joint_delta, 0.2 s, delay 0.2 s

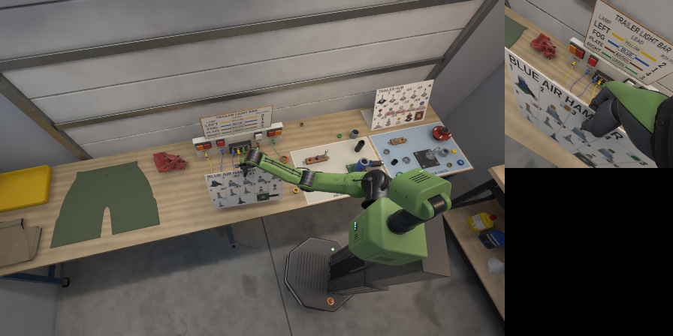R joints 40 15 76 -100 59, 623 -294 321, -2 35 -94, 43 -84 -32, 0, tips 15 37 124, 21 50 125, 7 49 122, -12 47 121. Torso joints 911. Base. Camera 468 315 1600, 8 -45 -89, -98 -18 0

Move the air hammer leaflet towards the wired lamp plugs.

R477500449574505500t500529486i498482491m498490494r500498499 B500500500
